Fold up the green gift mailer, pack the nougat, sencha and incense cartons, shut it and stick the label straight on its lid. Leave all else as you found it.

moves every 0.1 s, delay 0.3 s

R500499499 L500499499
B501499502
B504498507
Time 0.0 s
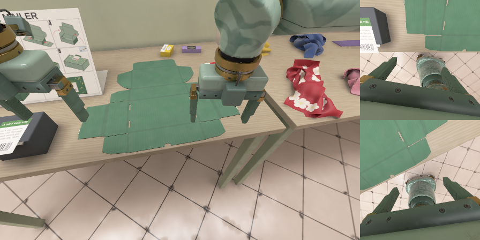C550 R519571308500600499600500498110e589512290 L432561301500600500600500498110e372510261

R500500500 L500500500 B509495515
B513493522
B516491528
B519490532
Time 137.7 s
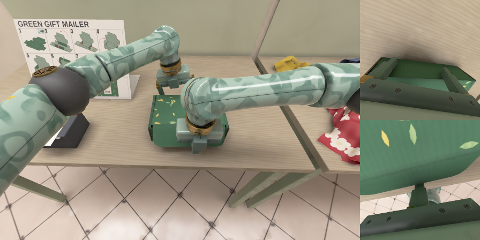C550 R508605307500600501600500499000e580541301 L497602363521598501598479501110e440549306

R500482522511500500500
R500489523511500499500
R500496519509500499500
R500501515508500500500
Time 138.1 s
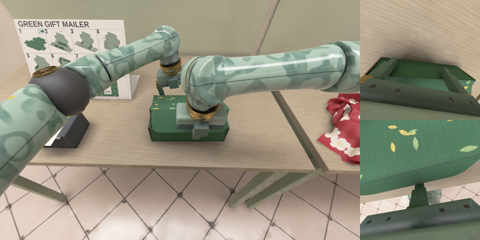C550 R508595313500599513600500499000e580533300 L497602363521598500598479501110e440549307

R501505508e503510500
R501507503
R500506500501500500500
hold
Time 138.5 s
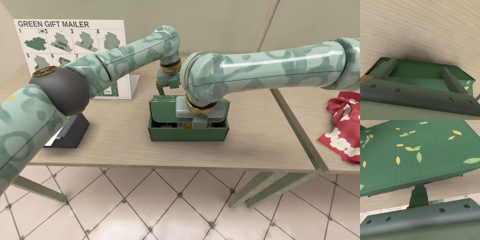C550 R507594321500597525600500500000e579532300 L497602363521598500598479500110e440549307

hold
L495478501
L488457502500501501460
R500502500 L482448495500500503460
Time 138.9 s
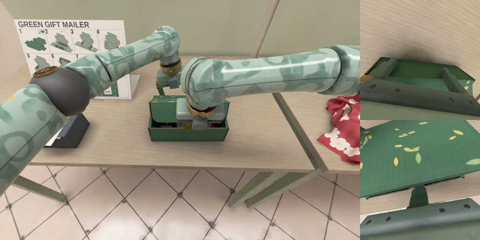C549 R508596321500597526600500499000e580535301 L497602363521598500598479500110e440549307

L480454485500500505460
L479459475499500506460
L481464468499500505460
L486475458499500501460
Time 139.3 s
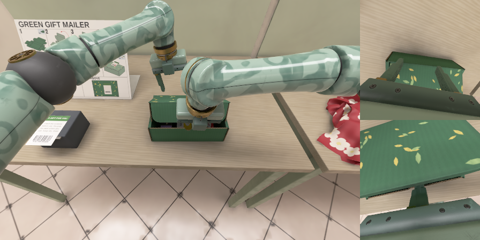C549 R508596321500596526600500499000e580535301 L492586362518598501598482500070e436542307

L491489452499500496500
L495506461
L498519476498500498500
L500524486
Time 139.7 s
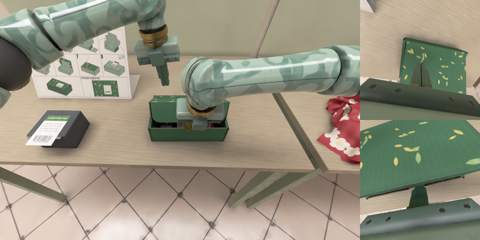C549 R508596321500597526600500499000e580535301 L486574350514599501599486500000e422533306

L500521489
L500521489
R500501500 L500521491
R500499498 L500515494
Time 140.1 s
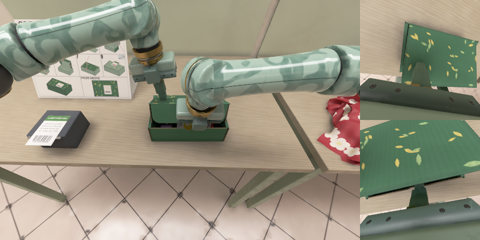C549 R508596321500597526600500499000e580535301 L484580338518598501598482500000e412536303

R500494492 L500509496
R499487475 L500509497
R502483462 L499514496
R518483468499500500500 L499516497
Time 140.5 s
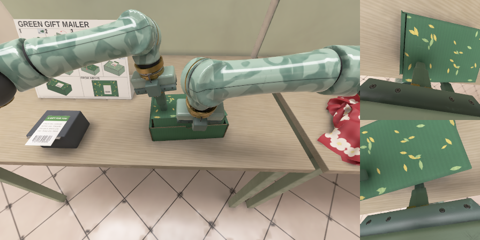C550 R508596320500597526600500499000e580535300 L485587334518598500598482500000e411540303

R536485482497500500500 L500517498
R547486492496500500500 L500513499
R550485495496500500500e550500473 L500505499
R551485495496500500500 L500481500
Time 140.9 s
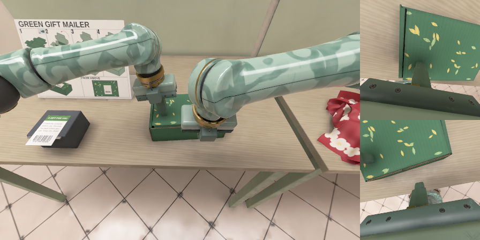C549 R513589309500597526600500500000e583528299 L485593334518598500598482500000e410543303

R551486495496500499500 L500462500
R551485495497500499500 L501466500
R548487494497501499500
R531492496
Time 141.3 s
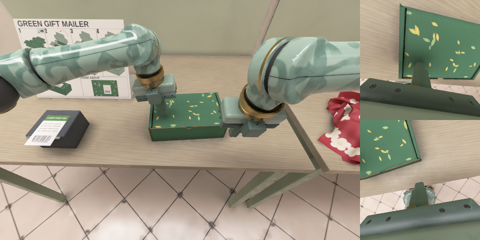C550 R533583307499598521600501500000e603527287 L484589333518598500598482500000e410543302

R512497499498500500500 L499500500
hold
hold
B499499500
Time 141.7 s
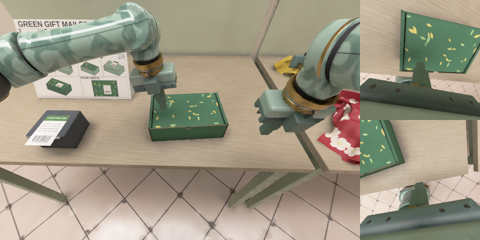C550 R548579306500598518600500499000e617527273 L484584333517598500598483500000e410538303

B494494505
B486486515
B478478524
B474473528
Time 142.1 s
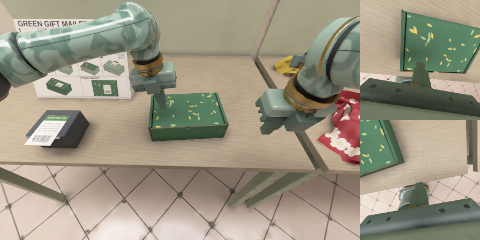C550 R549579306500599517600500499000e618527273 L484584333518598500598482500000e410538303

B475474526
B481480520
B490490511
hold
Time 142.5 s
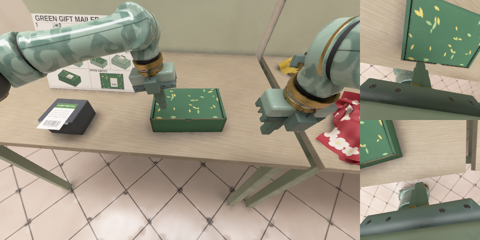C549 R549579306500598517600500499000e617527274 L484584333518598500598482500000e410538305

hold
hold
hold
L480495499501510507510
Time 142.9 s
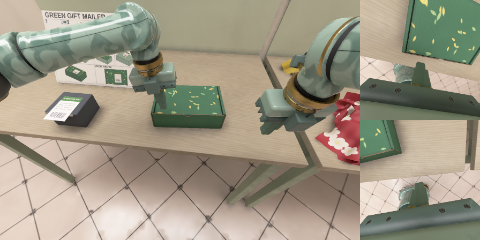C550 R549579306500599517600500499000e618527273 L484584333518598500598482500000e410538302

L459492499501519515515
L448493499502524519500
L447497498504526520505
L446500498506527520500
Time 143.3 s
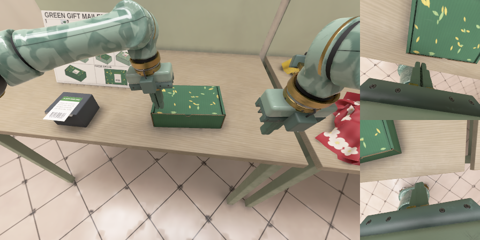C550 R549579306500599517600500499000e618527273 L479583333511599500599489491015e409537302

L446501499508527519507e473502487
L446501498510527518500e468508483
L447502498511527517503e464512478
L447501498513527516500e459518471
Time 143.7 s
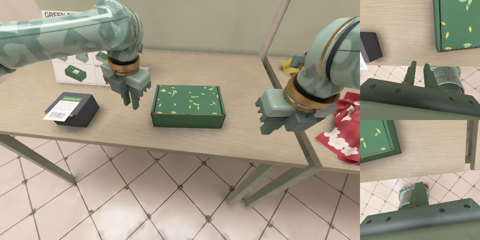C550 R549579306500599517600500499000e618527273 L457582333485598509588518456027e402532299

L447502498514527515500
L446503498515526513500
L447504498516525510500
L447503497518525508500
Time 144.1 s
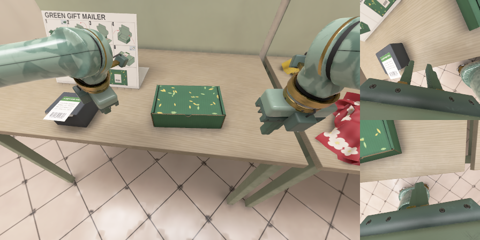C549 R549579306500599517600501499000e618527273 L435583332471589535559545433030e386537289

L448502496519525507500
L452501492518524505500
L457501487518523504500
L462501480518522502500
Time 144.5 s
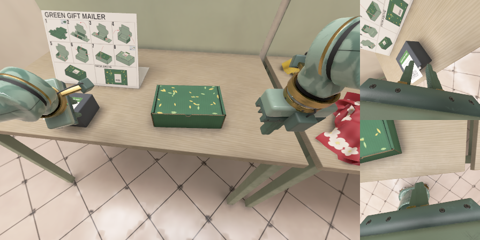C550 R549579306500599517600501499000e618527273 L413584332477573565526569432030e366548263

L468502471518523500500e506473417
L476503468515521499500e511491428
L488504478509513498500
L497503492
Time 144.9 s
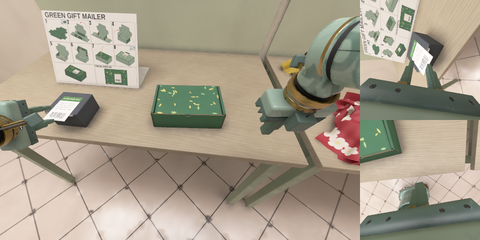C550 R549579306500599517600500499000e618527273 L396585326497552585501585448030e358537226

hold
L500500500
L500502501
L502511508500501500500
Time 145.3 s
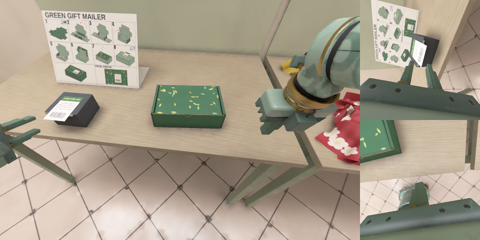C550 R549579306500599517600500499000e618527273 L391586319511542590494591458030e361535207

L504518516
L504515523
L504509525
L504505521
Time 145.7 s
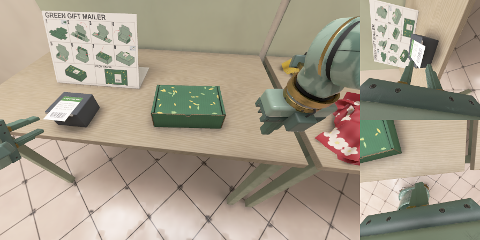C549 R549579306500599517600500499000e618527273 L392589321512542590494591458030e360537209

L502502515
L501500507
hold
hold
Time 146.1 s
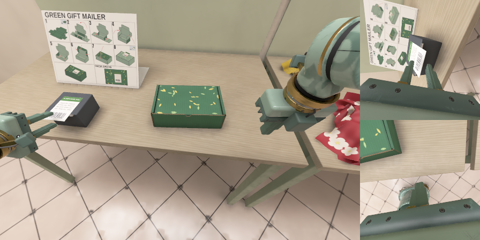C550 R549579306500599517600500499000e618527273 L394593330512542590495591458030e358541220

L500500499500500500470
hold
hold
hold
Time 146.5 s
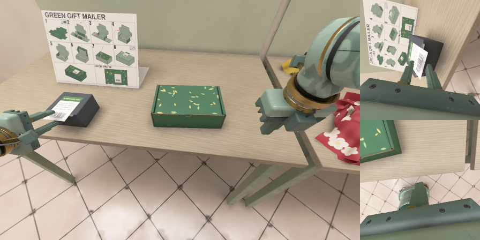C549 R549579306500599517600500499000e618527273 L394593331512542590495591458029e358541222

hold
hold
R494502514499488500510 L500490500
R489503529497475499517 L500476500
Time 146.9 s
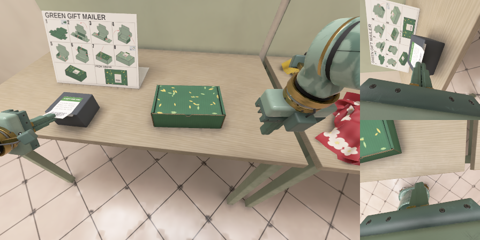C549 R549579306500599517600500499000e618527273 L393592331512541590495591459001e358541222

R487504536497470499500 L500467499
R487504535497470499508 L500465499
R486504535497469499500 L500465500
R486504537498469498503 L503467502
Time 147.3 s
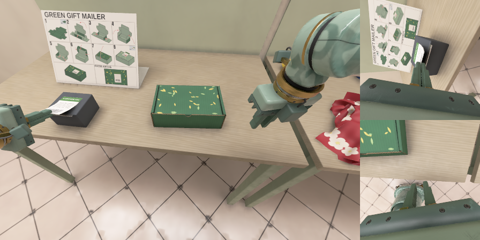C550 R546580313497599514598500522017e616529276 L394586331512542590495591458000e358539220

R486504537498469498500 L518470506499499500500
R486504536498470498500 L535475511
R486505536499470498500 L547483515498499500500
R486505536499469497500 L551489516498499500500
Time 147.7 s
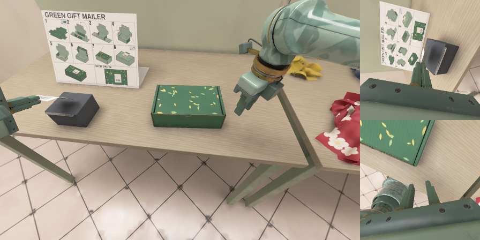C550 R541582326494600508582500557028e607534286 L394573331512542590494591458000e359533218

R486504536499469497500 L553493514498499501500
R486504536500470497500 L554495512498498501500
R487504536501470496500 L555498510e519521567
R487503533501471496500 L555500508499498501500e525517566
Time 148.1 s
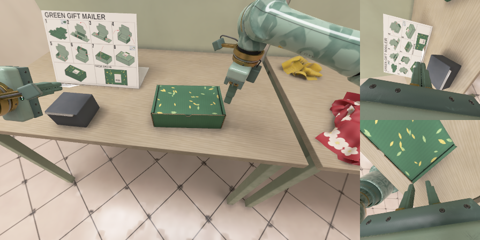C550 R535584341495600502550501586028e594539295 L411566337511545589495589455000e358539233

R492502521501481498500 L555501506498498501500
R497500508 L555502505
L555503505498499501500
L555504505498499501500
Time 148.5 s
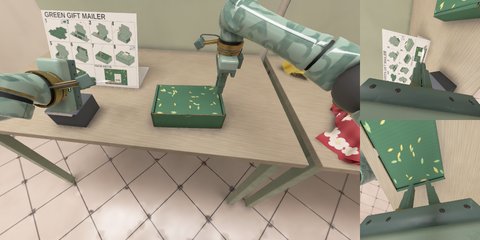C550 R528586357500600499506501600028e576542301 L436565342508548588496588453000e365548261

L555503505499498501500
L555503504499498501500e555502541
L555503504498499500500e555499534
L554503504498499500500e556499528
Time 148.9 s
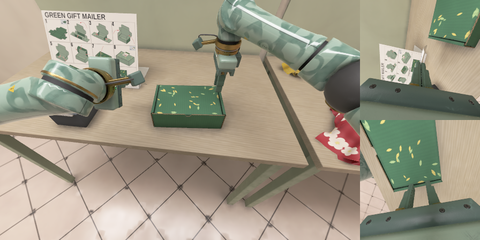C550 R528586358500600500503500600028e574542302 L459567344506551586497586449000e383553285

L554503504498499500500
L554503505499499500500
L555503504499498500500
L551503504499498500500
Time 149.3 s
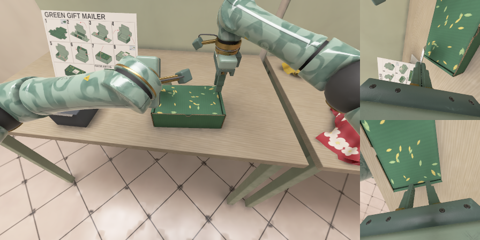C550 R528586358500600500503500600028e574542302 L479568346504553584498585447000e406554300

L532502502
L511500500
hold
hold
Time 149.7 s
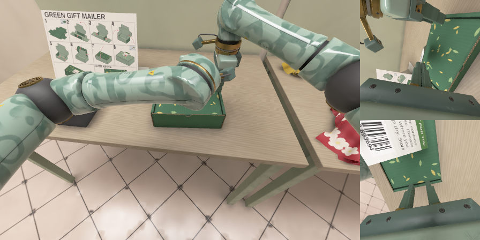C550 R528586358500600500503500600028e574542302 L504570349501556583499583444000e430554306

L500500500500501500500
hold
L499506498
L500517496
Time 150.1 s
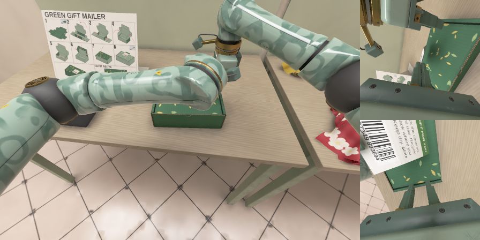C550 R528585358500600500503500600028e574542302 L505570349502556583499583444000e433554306

L500524495
L500525494
R488499500 L499524492
R466499502 L499524491
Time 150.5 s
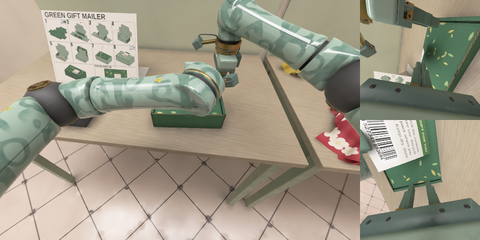C550 R528586358500600500503500600028e574542302 L505575348502556583499583444000e433556305

R450501503 L499523491e499510497
R446504502 L499522491
R456510501 L500515493
R471517501 L500507496
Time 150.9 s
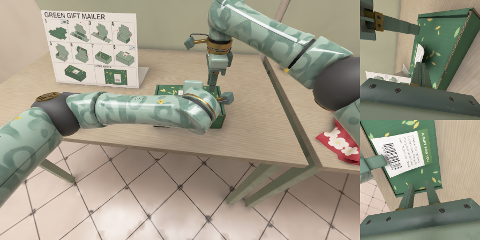C550 R522586358499600500503500600028e568542303 L504584346502556583499583444000e432562304

R485522500
R494523500
R499516500
R500507500
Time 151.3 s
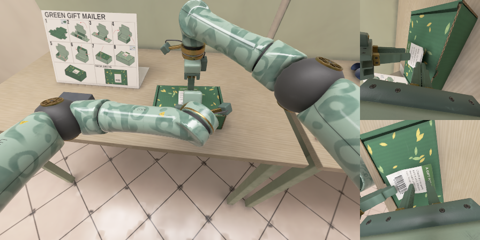C549 R504591359500600500503500600028e551543304 L504590343502555583499583445000e432565303

hold
hold
hold
L501500499499501501514
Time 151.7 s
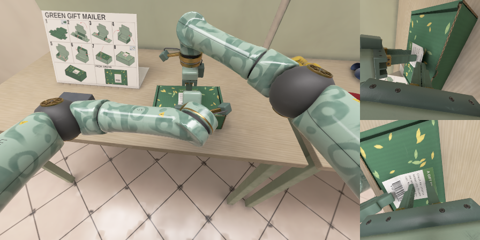C549 R503596359500600501503499600028e550546304 L504591344502555584500584445000e432565303

R500506499 L501499498
R500507499 L500496495
L500492489
L498489484
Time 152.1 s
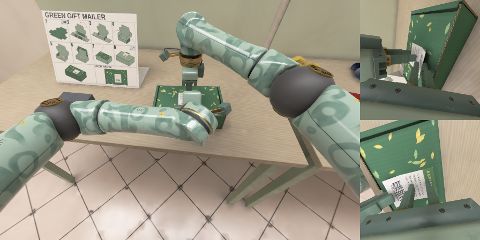C549 R503595359500600501503499600027e550546304 L504591344502555583500583445014e431565303

L486489491
R501506500 L472490499499499501500
R500499500 L462492506495499501500
R500491499499499500472 L458494510492500500486e458487495
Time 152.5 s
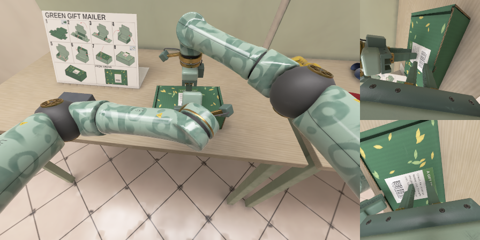C549 R503596359500600501503499600028e550546304 L504588340503555583499583445014e432565303

R500488492 L457496512490500500500e456484493
R500492485 L458496511489499500500
R501504486 L462499516487499500500
R500513492 L466504523485500501500
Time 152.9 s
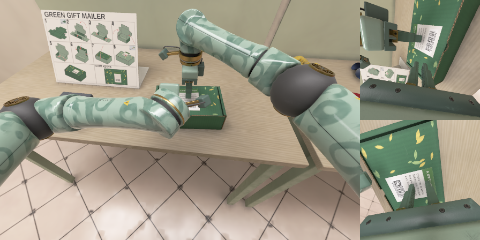C550 R503593359499600501503499600010e550545303 L488585341502562579499579438000e418563301

R500513497 L468505527485500501500
R500508499 L470504525486500500500
R501506499 L481502515491500500500
R501505499 L493501506
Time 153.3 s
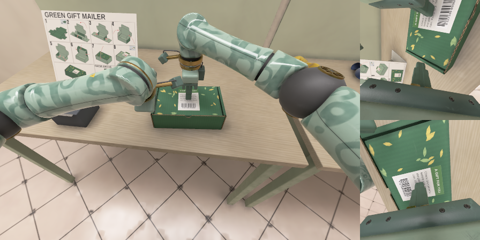C550 R503596354499600501502499600000e555547304 L472585349502575566498566425000e404558298

R501497499
R500489496
R499487483
R499494470
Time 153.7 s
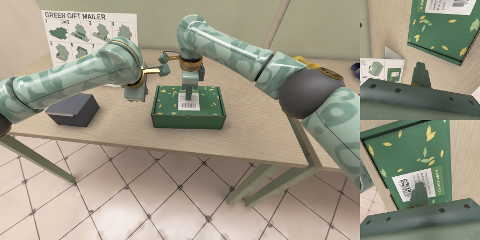C549 R503596354499600501502499600000e555547304 L466586355502582557498557418000e400556296

R500506474
R500513487
R500513496
R500508498
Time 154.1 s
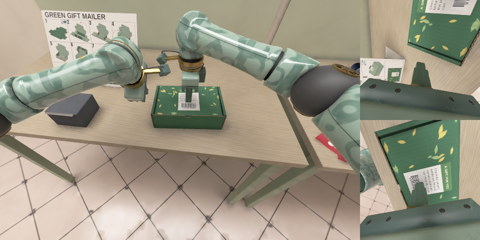C549 R503592348499600501502499600000e560546304 L466586355502582558498558418000e400556296

hold
R500504499
R500496499
R500488499
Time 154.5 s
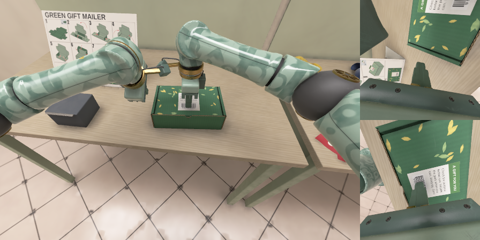C549 R503596345499600501502499600000e563548304 L466586355502582558498558418000e400556297

R500487499
hold
hold
hold
